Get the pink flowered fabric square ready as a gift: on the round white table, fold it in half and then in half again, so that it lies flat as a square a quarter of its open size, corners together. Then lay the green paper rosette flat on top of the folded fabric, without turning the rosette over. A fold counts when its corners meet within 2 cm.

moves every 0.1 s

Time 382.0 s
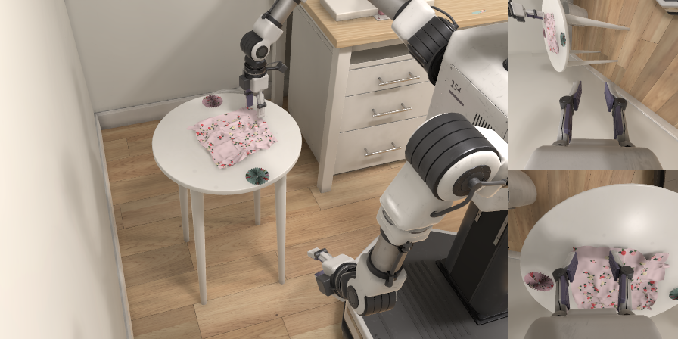C544 R501753577500600500552500414054e554644599 L534732414470562572532578446040e567621377

R502516499
R501513500
R501507500
R501504500500500500505
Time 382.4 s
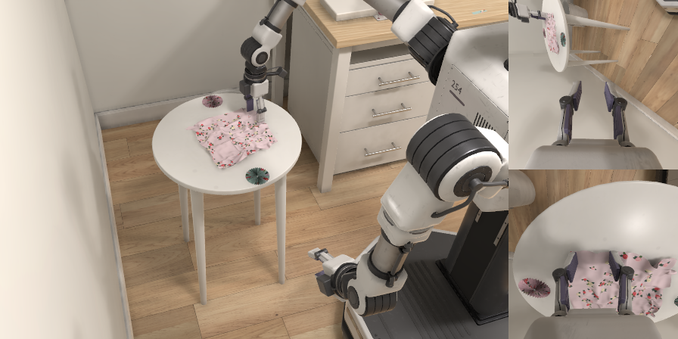C544 R501757577500600500552500414054e550644595 L535732413470562572531578446040e567621377

R501504501
R500504503500500500509
R500504504
R500503504500500500505
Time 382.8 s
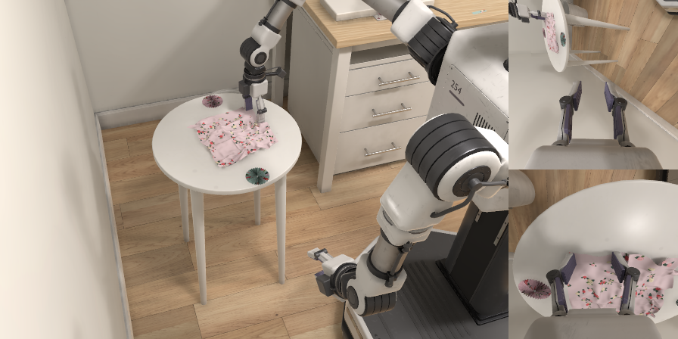C544 R501758578500600500552500414069e550644595 L534732414470562572532578446040e567621378

R499504504
R499503503500500500504
R499503503
R499502503501500500504
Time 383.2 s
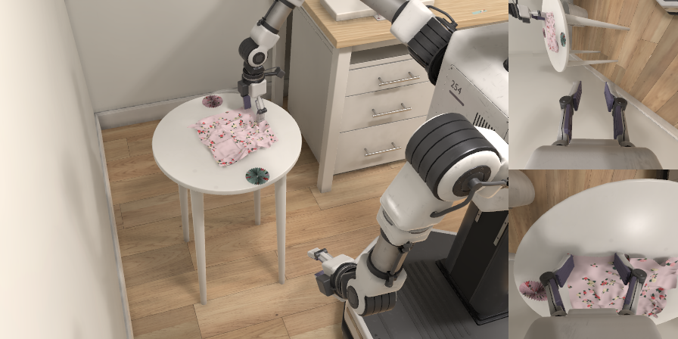C544 R500759579500600499552499414079e549644594 L534732414470562572532578446040e567621378

R499503504
R500503503501500501505
R500503503
R500502503
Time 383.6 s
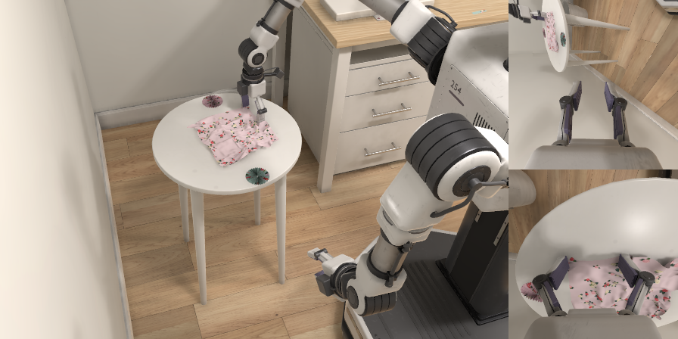C544 R500760580500600500552500414087e548645594 L534732414470562572531578446040e567621378

hold
hold
hold
hold
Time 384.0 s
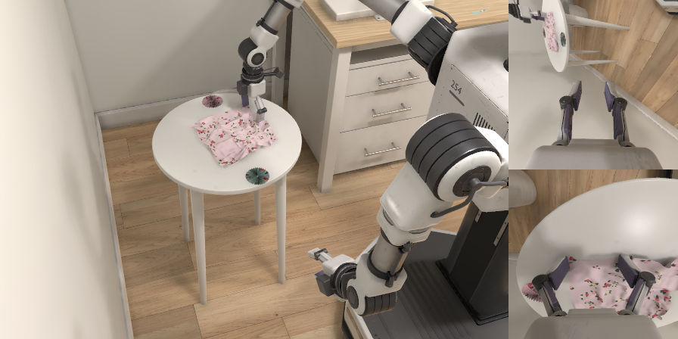C544 R499760580500600500552500415087e548645594 L534732414470562572532578446040e567621378

hold
hold
hold
hold
hold
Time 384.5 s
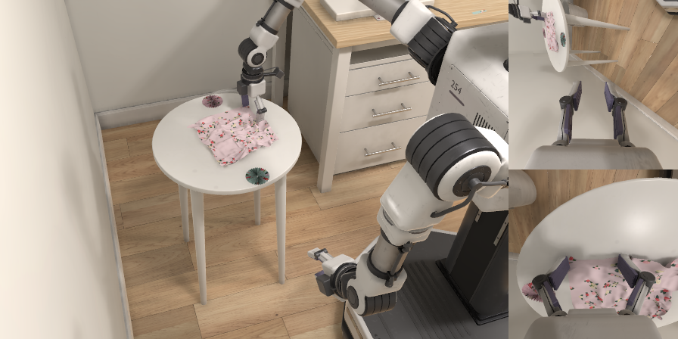C544 R499760580500600500552500415087e548645594 L534732414470562572532578446040e567621378

hold
hold
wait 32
R501496501500500500503
R501490500
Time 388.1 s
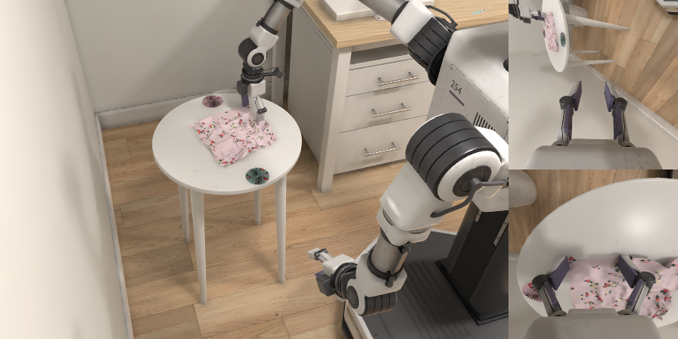C544 R499760580500600500552500414091e548645594 L534732414470562572532578446040e567621378

R501484500
R502481499
R502480498
R502481498
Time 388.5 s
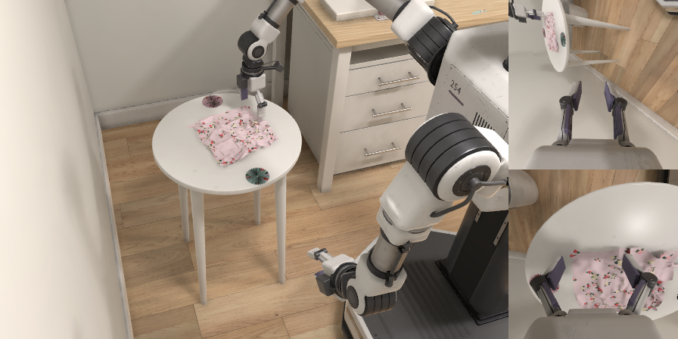C544 R499754580500600500552500414093e553644598 L534732414470562572531578446040e567621377

R502487499
R502494499
hold
hold
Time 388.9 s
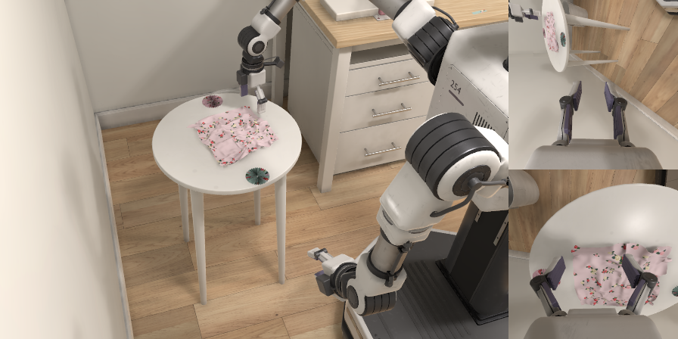C544 R499751580500600500552500414093e555644599 L534732414470562572532578446040e567621377

R504492487500499500469
R507487475500497500460
R508490466500497500460
R508498466500498500460
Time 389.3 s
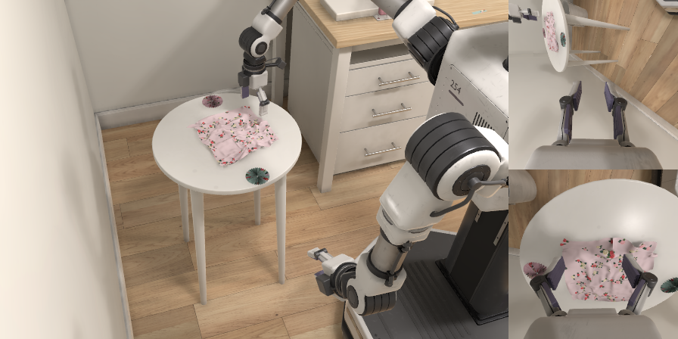C544 R501748572500600500554500416092e554640597 L534732414470562572531578446040e567621377

R507508471
R506514477499500500460
R504517487499500500477
R503516495
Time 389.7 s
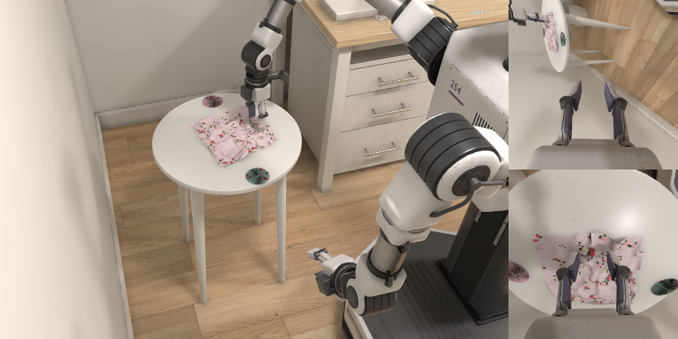C544 R503753563500600500555500416037e545636588 L534732414471563572532578446040e567621378

R502514499
R501512500
hold
R501503499
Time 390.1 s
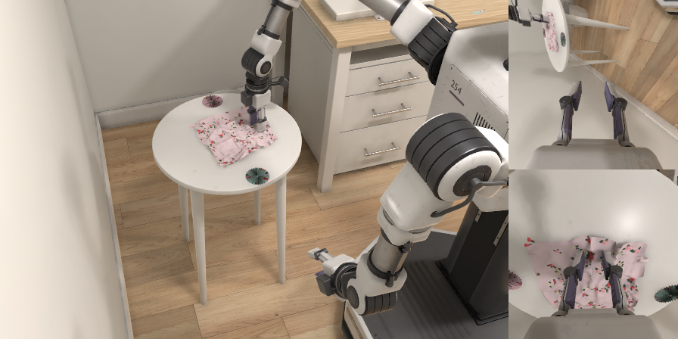C544 R503757563500600500555500416030e542638585 L535732414470562572531578446040e567621377

R501503500
R501503500500500500490
R501503500500500500490
R501503500500501500490
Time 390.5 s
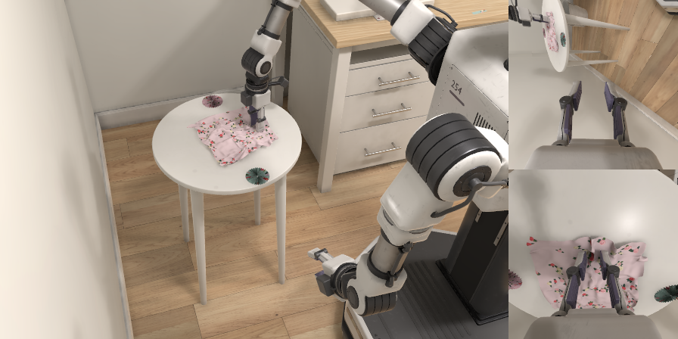C544 R503757563500600500555500416023e542638585 L535732414470562572532578446040e567621378

R502503500
R502503500500500500493
hold
hold
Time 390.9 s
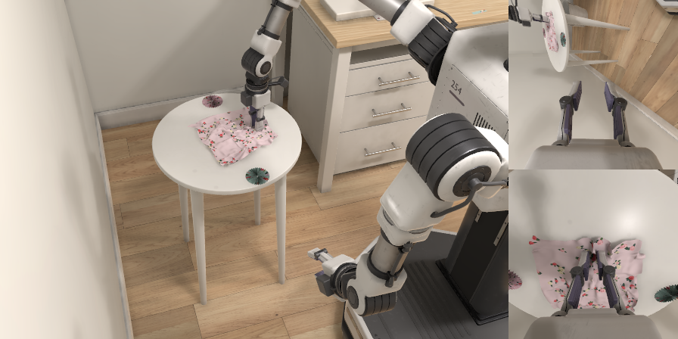C544 R503757562500600500555500416013e542638585 L534732414470562572531578446040e567621378

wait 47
R502503500500500500493
R502503500500500500493
R502504500500500500495
hold
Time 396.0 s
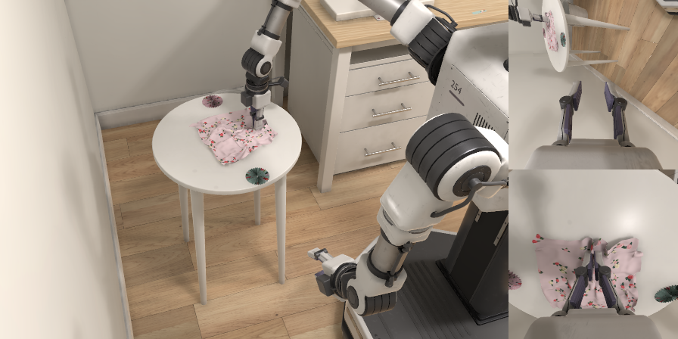C544 R503757562500600500555500416003e542638585 L534732414470562572531578446040e567621378

hold
R501503500500500500497
hold
hold
